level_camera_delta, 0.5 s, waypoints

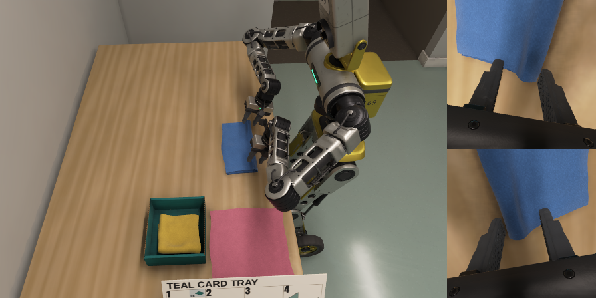R 114 1074 989, -35 94 -1, -94 -35 -6, 40. L 127 1073 781, -35 94 -2, 93 35 6, 40. Base. Camera 1128, 0 79 61, 100 0 0

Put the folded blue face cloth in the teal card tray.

R494482499501500484500 L494483500501501483500 B500500500
